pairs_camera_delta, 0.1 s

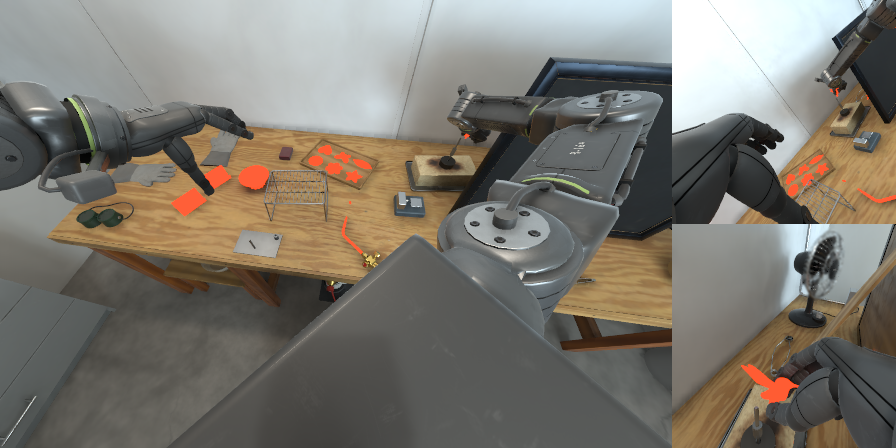R 437 -300 740, 5 -4 100, 100 7 -4, 12, tips 12 27 105, 20 52 105, 5 52 105, -9 36 47, -18 35 43. L -159 -92 326, 30 30 91, -49 86 -12, 81, tips 13 10 103, 18 -89 104, 3 -90 105, -11 -90 102, -24 -88 86. Base. Head -40 57. Camera 1473, 0 -54 -84

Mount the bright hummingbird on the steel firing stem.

R: position x=+1 y=-6 z=+5 grip=-12 thumb thumb_x=+1 thumb_y=+9 thumb_z=-2 index index_x=-1 index_y=-5 index_z=-1 middle middle_x=+0 middle_y=-3 middle_z=-2 ring ring_x=+0 ring_y=-1 ring_z=+0 little little_x=+0 little_y=+0 little_z=+0 | L: position x=+0 y=+0 z=+0 | base forward=+0 left=+0 turn_left=+0.0
